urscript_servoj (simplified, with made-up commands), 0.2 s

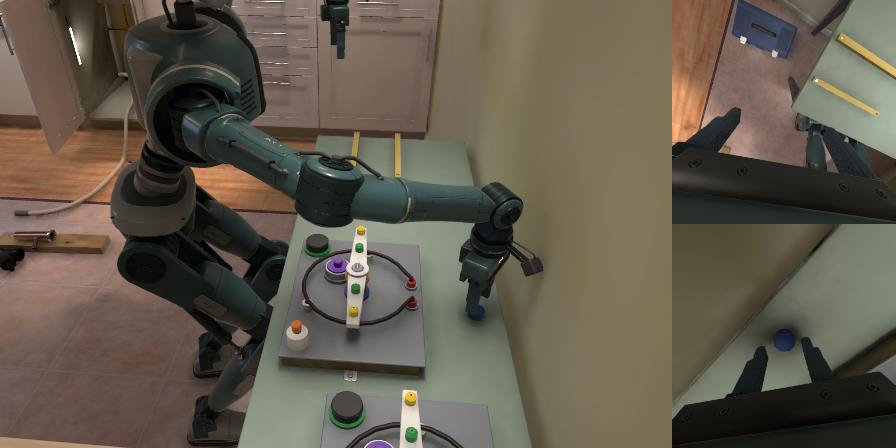R joints 90 56 -108 70 -84 73 -121, 524 -428 42, 0 -1 -100, -71 -70 0, 46. L joints -18 113 24 107 112 -88 25, 387 402 250, 0 0 -100, 0 -100 0, 110. Torso joints 287. Base. Camera 155 -1099 741, 12 80 -59, 99 -15 0
right: servoj([1.5673, 0.9751, -1.8821, 1.2292, -1.4708, 1.2758, -2.1070])
right: rq_move(149)
left: servoj([-0.3120, 1.9705, 0.4276, 1.8649, 1.9589, -1.5437, 0.4364])
left: rq_move(0)
set_torso([0.287])
set_base([0.000, 0.000, 0.0000])

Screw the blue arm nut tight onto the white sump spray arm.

right: servoj([1.5615, 0.9752, -1.8832, 1.2291, -1.4728, 1.2680, -2.1033])
